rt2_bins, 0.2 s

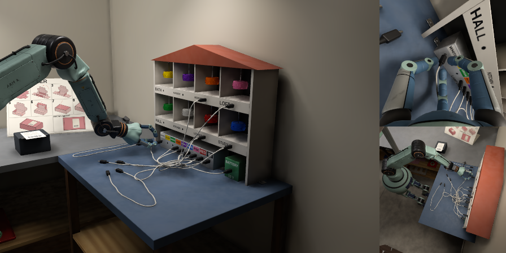R 686 235 46, 91 2 -40, 22 -86 45, 23, tips 0 -19 147, 17 10 146, -17 10 146. Base. Camera -17 -975 454, 58 78 -24, 80 -59 1

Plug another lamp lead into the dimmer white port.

0 128 128 128 128 128 128 218 128 130 129 126 127 128 130 127 128 128 128 128
